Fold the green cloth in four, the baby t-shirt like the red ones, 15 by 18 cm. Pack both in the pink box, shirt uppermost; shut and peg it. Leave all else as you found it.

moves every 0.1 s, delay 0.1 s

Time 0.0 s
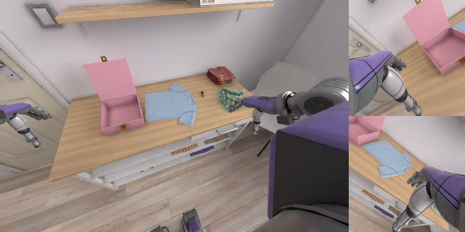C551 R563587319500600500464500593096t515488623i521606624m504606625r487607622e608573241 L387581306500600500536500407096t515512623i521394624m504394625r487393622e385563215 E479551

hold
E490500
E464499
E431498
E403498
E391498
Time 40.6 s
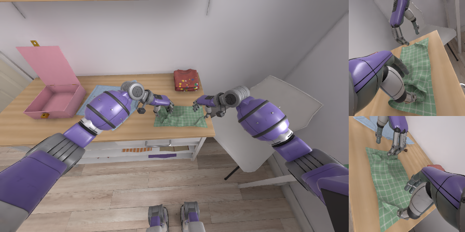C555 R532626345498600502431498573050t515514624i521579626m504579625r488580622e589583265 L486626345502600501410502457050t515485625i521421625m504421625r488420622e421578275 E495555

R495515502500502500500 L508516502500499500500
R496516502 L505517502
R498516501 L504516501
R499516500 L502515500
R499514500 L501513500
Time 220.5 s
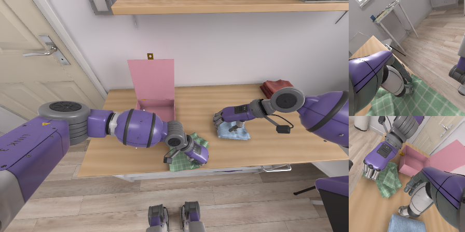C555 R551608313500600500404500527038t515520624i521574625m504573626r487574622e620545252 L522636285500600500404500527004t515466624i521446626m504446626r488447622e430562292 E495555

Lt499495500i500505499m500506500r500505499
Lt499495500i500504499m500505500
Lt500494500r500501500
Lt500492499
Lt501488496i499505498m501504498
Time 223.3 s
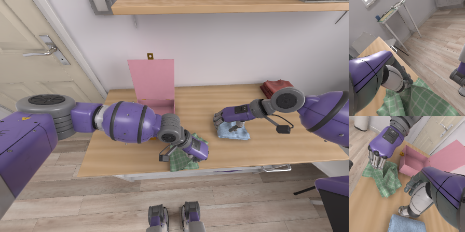C555 R551608312500600500404500527038t515520624i521574625m504573626r487574622e620545252 L518623285500600500402500520000t512456623i521452625m503451626r488453621e423556292 E495555

L486481502500493500500e482488498
L484482501500493500500
L484484501500493500500
L483486502500493500500
L481488502500493500500
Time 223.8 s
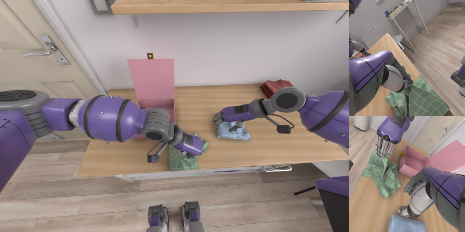C555 R551608312500600500404500527038t515520624i521574625m504573626r487574622e620544252 L510613286500600500400500508000t512455623i521452625m503451626r488453621e413551289 E495555

L479489501500492500500
L477491501500492500500
L476492501499492500500
L475493501500492500500
L475494501500492500500
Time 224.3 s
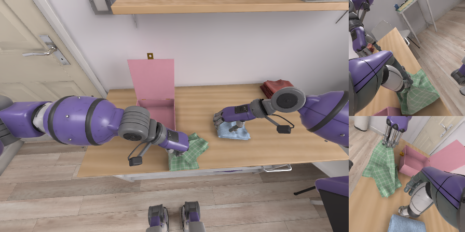C555 R551608312500600500404500527038t515520624i521574625m504573626r487574622e620544252 L498608287501600500400501493000t512455623i521452625m503451626r488453621e400548281 E495555

L476496500500493501500
L477498500500493501500
L479499499500494500500
L480501498500494500500
L482503498500494500500e486494483
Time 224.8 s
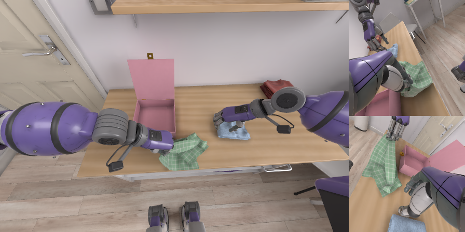C555 R551608312500600500404500527038t515520624i521574625m504573626r487574622e620544252 L486607287500600500402500481000t512454623i521452625m503451626r488453621e390546271 E495555

L482504499499494500500e487495483
L483505499499495500500e488497483
L484506498500495500500e489499483
L485506499500495500500
L485507499500495500500
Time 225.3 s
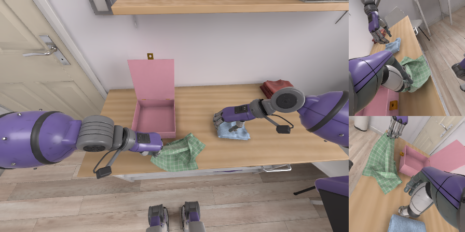C555 R551608312500600500404500527038t515520624i521574625m504573626r487574622e620545252 L478610286500600500404500472000t512454623i521452625m503451627r488453621e384544263 E495555

L486508499500496500500
L488507499500496500500
L492505500
hold
hold
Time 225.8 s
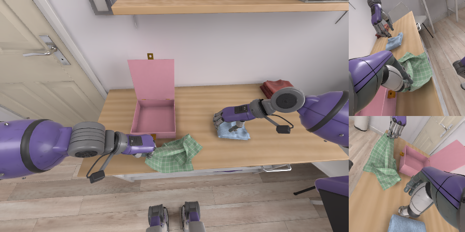C555 R551608312500600500404500527038t515520624i521574625m504573626r487574622e620545252 L473613286500600500406500467000t512454623i521452625m503451627r488453621e381544257 E495555

hold
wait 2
R499500500500501500500t500502500i500499500m500499500r500499500
R492500499500504500500i500498500m500498500r500495500
R485501499500508500500t501511498i500494499m500497499
R481501499500511500500t500502500i500498500m500497500r500498500
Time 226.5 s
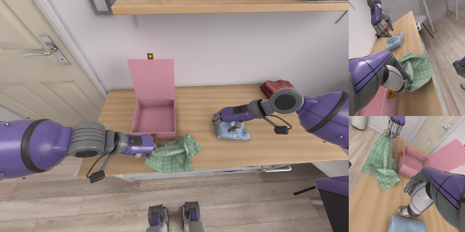C555 R548608312500600500405500532033t515524624i521571625m504571625r487570622e620546253 L473613286500600500406500467000t512454623i521452625m503451627r488453621e381544258 E495555

R480502498500512500500t500505499i500497499m500498499r500499500
R479502498500512500500t501515496i500491498m500494499
R478503498500513500500t500501500i500499500m500499500
R477504498500514500500t500508498i500495499m500497499
R476505498500515500500t499490503i500504502m500502501
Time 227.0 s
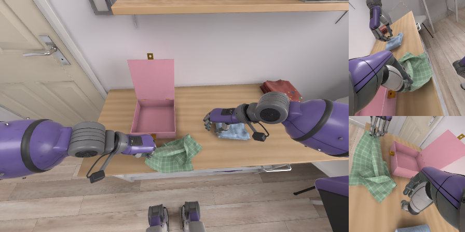C555 R537610311500600500415500553019t516533623i521565624m504567625r487569622e616553255 L473613286500600500406500467000t512454623i521452625m503451627r488453621e381544258 E495555

R475505498500517500500i500503501
R475506498500517500500e483529506
R475508498500517500500e480532506
R475509498501517500500t500499500e476535505
R474512498501516500500
